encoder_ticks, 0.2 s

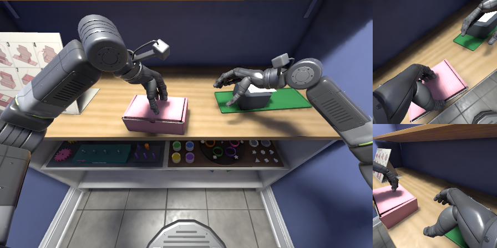R joints 71 50 -45 101 90 -56 28, 560 -132 969, -5 62 -78, 92 34 21, 79, tips 15 0 124, 21 92 126, 4 95 126, -12 95 122, -28 98 106. L joints 89 35 -55 109 70 -96 60, 501 87 973, -16 -17 -97, -98 17 13, 66, tips 15 -8 125, 21 -87 125, 4 -91 125, -12 -90 122, -27 -90 108. Torso joints 187. Base. Head 0 40. Camera 157 -1 1266, 65 0 -76, 0 -100 0
2860,2621,1531,3201,3069,1415,2370,79,15,0,124,21,92,126,4,95,126,-12,95,122,-28,98,106,3061,2443,1420,3290,2841,951,2730,66,15,-8,125,21,-87,125,4,-91,125,-12,-90,122,-27,-90,108,187,0,0,2048,2049,2503

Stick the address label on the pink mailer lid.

2809,2736,1568,3282,3012,1497,2374,68,15,7,124,21,85,126,4,88,126,-12,88,122,-28,89,109,3059,2466,1440,3262,2877,985,2594,59,15,-11,125,21,-83,125,4,-84,125,-12,-85,122,-27,-85,110,187,0,0,2048,2049,2503
